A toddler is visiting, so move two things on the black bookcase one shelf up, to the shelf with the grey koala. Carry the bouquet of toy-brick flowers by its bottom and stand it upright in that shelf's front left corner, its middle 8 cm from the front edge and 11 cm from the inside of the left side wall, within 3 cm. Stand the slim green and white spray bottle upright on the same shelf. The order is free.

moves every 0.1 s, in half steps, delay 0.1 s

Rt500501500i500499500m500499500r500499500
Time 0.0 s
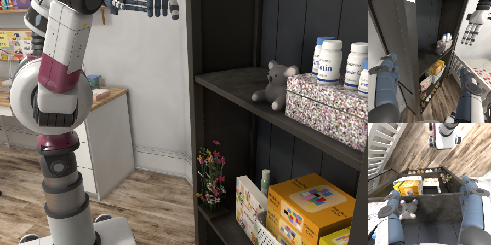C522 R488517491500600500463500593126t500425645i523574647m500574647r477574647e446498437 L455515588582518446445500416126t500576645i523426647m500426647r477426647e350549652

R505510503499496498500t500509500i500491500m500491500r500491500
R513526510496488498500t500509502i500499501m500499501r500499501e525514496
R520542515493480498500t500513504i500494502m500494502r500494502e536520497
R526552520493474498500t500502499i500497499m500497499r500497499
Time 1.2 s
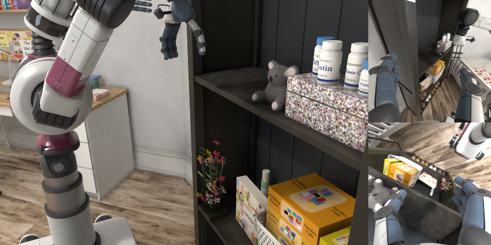C522 R501547501513598487420518557096t500443647i523557648m500557648r477557648e460505438 L455515588582518446445500416126t500576645i523426647m500426647r477426647e350549652

R516560510490466490500t500491498i500506499m500506499r500506499
R513556510491464489500t500492498
R511556507491464489500
R509556505491466489500e517518489
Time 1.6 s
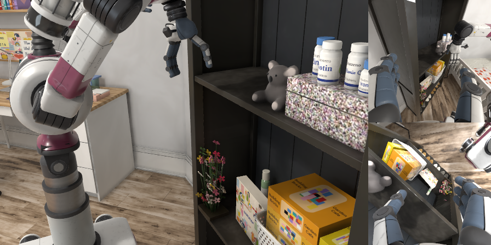C522 R505560503524596484410528533104t500439646i523561647m500561647r477561647e463508438 L455515588582518446445500416126t500576645i523426647m500426647r477426647e350549652

R509554505491466489500e517518489
R508554507493466488500e515516490
R508554507493466488500
R507554505491464489500
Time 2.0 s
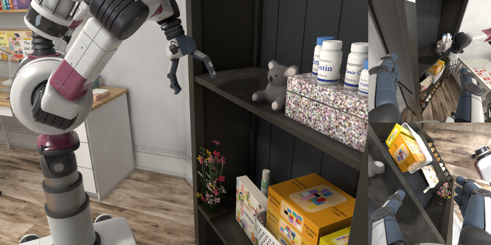C522 R507572504536592485408537507107t500437645i523562647m500562647r477562647e466511436 L455515588582518446445500416126t500576645i523426647m500426647r477426647e350549652

R507554505491464489500
R507554505493466488500
R505554503493466488500
R505554503491464489500
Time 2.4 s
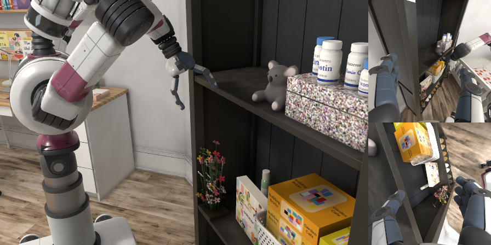C522 R509583505547588490413545481107t500437645i523562647m500562647r477562647e469514434 L455515588582518446445500416126t500576645i523426647m500426647r477426647e350549652

R507556505491466489500
R508556507493466488500
R508556507492464486500
R508556507492464486500
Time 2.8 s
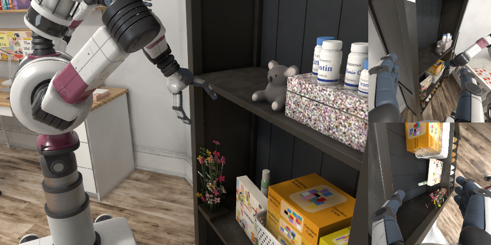C522 R511595507556583498425550457107t500437645i523562647m500562647r477562647e472518433 L455515588582518446445500416126t500576645i523426647m500426647r477426647e350549652

R508558509493466488500
R509558511493466488500
R509558511492466486500
R509560511492466486500
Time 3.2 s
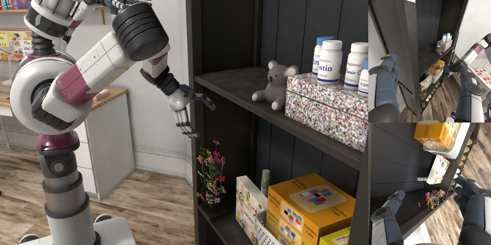C522 R513607509563577509444553436107t500437645i523562647m500562647r477562647e477523434 L455515588582518446445500416126t500576645i523426647m500426647r477426647e350549652

R510562512492466486500e531542506
R508562514492466483500
R507562515493468482500
R505564516493468482500
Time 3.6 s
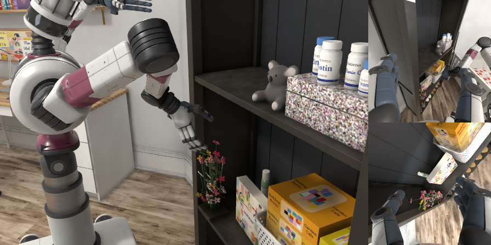C522 R515620512568571520468553421107t500437645i523562647m500562647r477562647e483531436 L455515588582518446445500416126t500576645i523426647m500426647r477426647e349548652

R504566517492468481500
R504566517492468481500
R502566519492470478500
R499568521492470478500
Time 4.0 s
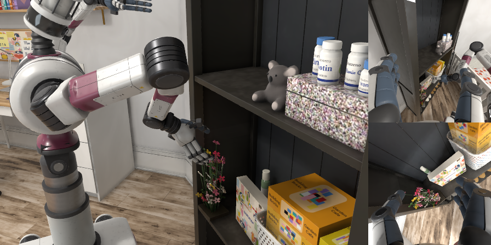C522 R516634516571563532494551414107t500437645i523562647m500562647r477562647e489542440 L455515588582518446445500416126t500576645i523426647m500426647r477426647e349548652

R496570524491472476500
R495572522493472475500
R493572523491474473500
R490570526491474473500
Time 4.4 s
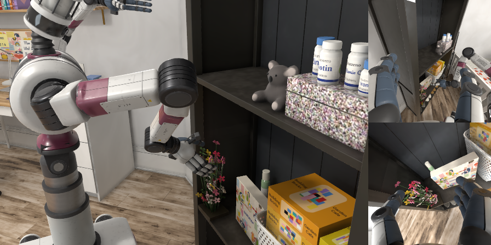C522 R515649521573552544521543412107t500437645i523562647m500562647r477562647e495557448 L455515588582518446445500416126t500576645i523426647m500426647r477426647e349548652

R489572527490476472500
R487572528492478471500
R483574529492478471500
R481574531491480469500
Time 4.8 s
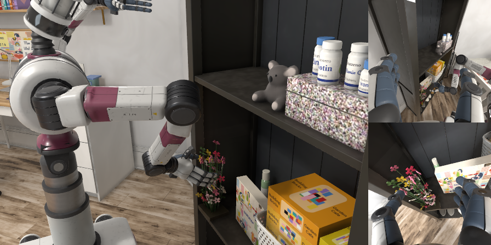C522 R513665527575540553544530416107t500437645i523562647m500562647r477562647e497573460 L455515588582518446445500416126t500576645i523426647m500426647r477426647e349548652

R481572531489482470500
R481568531489484470500
R481562528491486473500
R483552524492488478500
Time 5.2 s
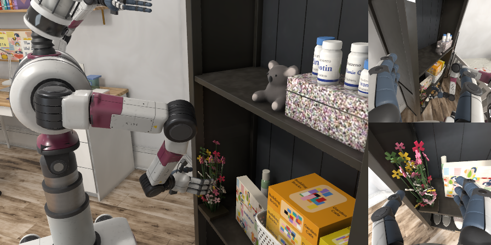C522 R509679534575528561560512421107t500437645i523562647m500562647r477562647e495591472 L455515588582518446445500416126t500576645i523426647m500426647r477426647e349548652

R487540518493492482500
R489530514493494485500
R492520509
R498508504497500497500
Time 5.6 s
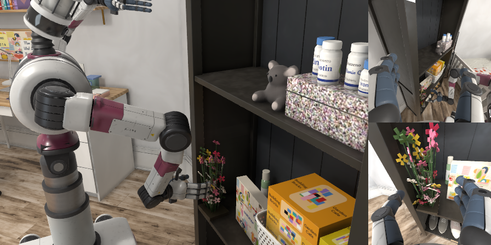C522 R506687538574521564566501424107t500437645i523562647m500562647r477562647e490603479 L455515588582518446445500416126t500576645i523426647m500426647r477426647e349548652

hold
R500500500500500500500
hold
R500502500 L500502500
R499510498e503510500 L503510500e499506498
R497524500e506524498 L504522502e499516498
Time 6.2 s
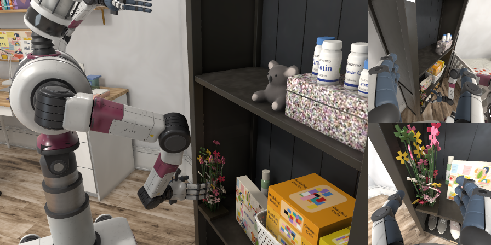C522 R506688538574521564565500424107t500437645i523562647m500562647r477562647e489604480 L455515588582518446445500416126t500576645i523426647m500426647r477426647e349549652

R497538500500500503500e511540494 L505536503498500501500e500528500
R500548500e511552494 L505548503e500540503
R499556498e510560497 L506556501e503546503
R499550498e513556497 L504550502501500502500e508546507
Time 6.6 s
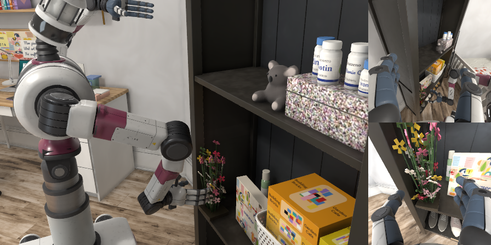C522 R505696538574522564565501424107t500437645i523562647m500562647r477562647e491612479 L456522589582518446445499416126t500576645i523426647m500426647r477426647e349554652

R499544498e516550497 L504542502e515548509
R500542500500500500500e517548499 L503542500e519552511
R500540500e520548499 L503540500498500501500e519554511
R498540501e523550500 L504540502e520554512
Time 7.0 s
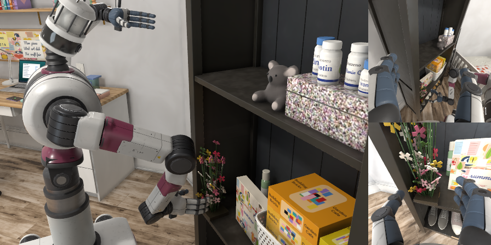C522 R505706538574522564565501424107t500437645i523562647m500562647r477562647e494624479 L457533589582519446445499416126t500576645i523426647m500426647r477426647e352565654

R498544501501500502500e523554500 L503544500e523558512
R499546498e523554500 L500542500e524560514
R502540499500500500500e524552501 L500540500e524558514
R500540500e526554500 L499540498e524558514
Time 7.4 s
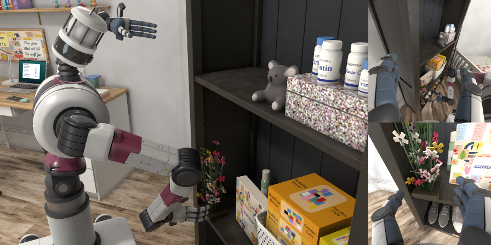C522 R505716538573523564565501424107t500437645i523562647m500562647r477562647e498635479 L458542589582519446446498416126t500576645i523426647m500426647r477426647e356577657

R501538502e526556500 L496540498e527558514
R501536502500500497500e527554499 L494536499e526558513
R506524501e530548499 L492528496500502497500e526550513
R506514501e529538497 L491516495502502496500e524538511
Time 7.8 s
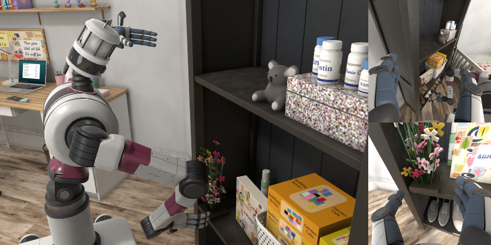C522 R505724538574523564565501424107t500437645i523562647m500562647r477562647e504647479 L457550589582519447446498416126t500576645i523426647m500426647r477426647e362590660

R505500503502500496500e516518497 L491502495e514518504
L492496496
R500498500502500499500
hold
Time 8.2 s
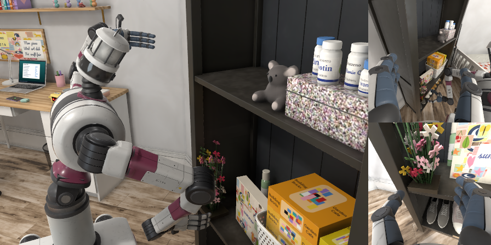C522 R506724539574520564565500424107t500437645i523562647m500562647r477562647e508651478 L455551588582518446445500416126t500576645i523426647m500426647r477426647e365594661

hold
L503502500500500500500
R506502508t500499500i500501500m500501500r500501500
R520510522
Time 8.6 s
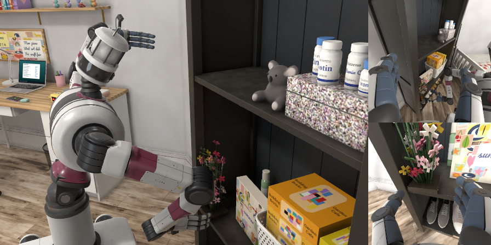C522 R506725538574521564565500424107t500437645i523562647m500562647r477562647e508651478 L455552588582518446445500416126t500576645i523426647m500426647r477426647e365595661

R536516538
R545518549 L500502500
R550518552
R552518548
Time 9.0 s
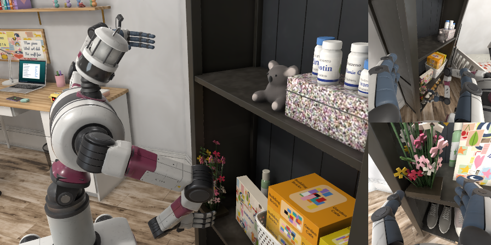C522 R513728546574520564565500424109t500435645i523562647m500562647r477562647e507651481 L455552588582518446445500416126t500576645i523426647m500426647r477426647e365595661

R551516544
R544514539
R536510532
R529508526
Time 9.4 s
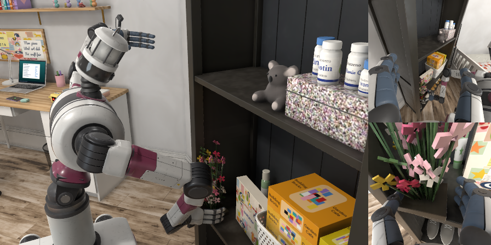C522 R524731555574520564565500424109t500435645i523562647m500562647r477562647e506651486 L455552588582518446445500416126t500576645i523426647m500426647r477426647e365595661

R519506518
hold
hold
hold
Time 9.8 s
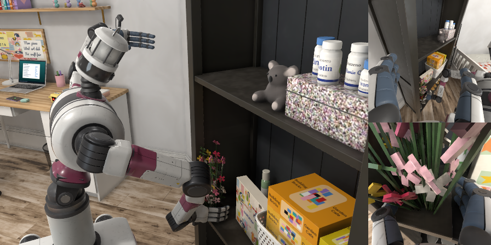C522 R528732559574520564565500424109t500435645i523562647m500562647r477562647e506651488 L455552588582518446445500416126t500576645i523426647m500426647r477426647e365595661

Rt500509500i500493500m500493500r500493500
Rt500513500i500489500m500489500r500489500
Ri500489500m500489500r500489500
Rt500501501i500501500m500501500r500501500
Rt500506501i500499500m500499500r500499500
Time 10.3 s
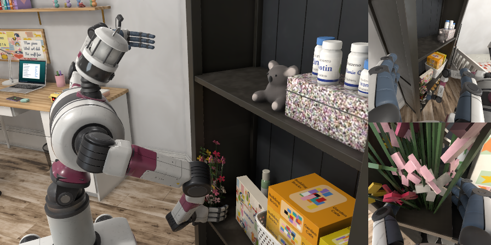C522 R528732559574521564565500424090t500445645i523553647m500553647r477554647e506651488 L455552588582518446445500416126t500576645i523426647m500426647r477426647e365595661

Rt500516501i500494501m500494501r500493501
Rt500523499i500489500m500489500r500488500
hold
Rt500516498i500491500m500491500r500483500
